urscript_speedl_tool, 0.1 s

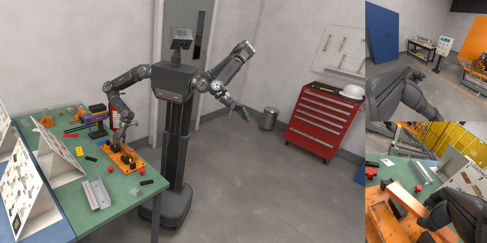R -317 894 1222, 7 100 -5, -48 -1 -88, 21, tips 14 23 105, 18 56 105, 3 56 105, -10 55 102, -23 53 92. L 327 494 968, 9 61 -78, -99 -2 -13, 81, tips 13 10 103, 18 -89 104, 3 -89 105, -11 -90 102, -24 -88 86. Base. Camera 1009, 5 49 87, 99 -10 0

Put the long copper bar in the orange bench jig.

speedl(in_tool([-0.013, -0.112, 0.049, -0.01, -0.02, 0.57]), a=5) # right
rq_move(237) # right
set_thumb([0.000, 0.000, 0.000]) # right
set_index([0.000, 0.000, 0.000]) # right
set_middle([0.000, 0.000, 0.000]) # right
set_ring([0.000, 0.000, 0.000]) # right
set_little([0.000, 0.000, 0.000]) # right
speedl(in_tool([0.000, 0.000, 0.000, 0.00, 0.00, 0.00]), a=5) # left
rq_move(0) # left
set_thumb([0.000, 0.000, 0.000]) # left
set_index([0.000, 0.000, 0.000]) # left
set_middle([0.000, 0.000, 0.000]) # left
set_ring([0.000, 0.000, 0.000]) # left
set_little([0.000, 0.000, 0.000]) # left
set_base([0.000, 0.000, 0.00])
